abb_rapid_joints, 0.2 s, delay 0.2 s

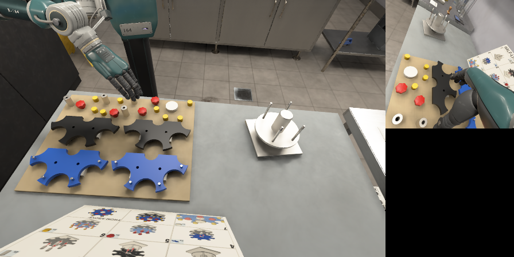R joints 120 51 -107 120 95 -51 26, 476 -48 179, -1 4 -100, 71 71 2, 96, tips 15 -12 123, 21 106 124, 4 106 125, -13 107 122, -28 104 102. Torso joints 637. Base. Camera 991 37 611, -56 17 -81, 24 97 4
MoveAbsJ [119.6,51.3,-107.2,119.8,94.8,-50.7,26.3], vmax, fine, tool0;
g_MoveTo 96.0;
Set_thumb [15.0,-12.0,123.1];
Set_index [21.1,105.7,124.2];
Set_middle [4.0,106.3,125.3];
Set_ring [-12.5,106.7,121.6];
Set_little [-28.1,104.4,102.2];
Set_torso [636.9];
Set_base [0.0,0.0,0.0];

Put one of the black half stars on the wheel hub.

MoveAbsJ [93.7,55.6,-87.3,102.9,118.9,-63.4,-36.2], vmax, fine, tool0;
Set_torso [639.2];
Set_base [0.0,0.1,0.0];
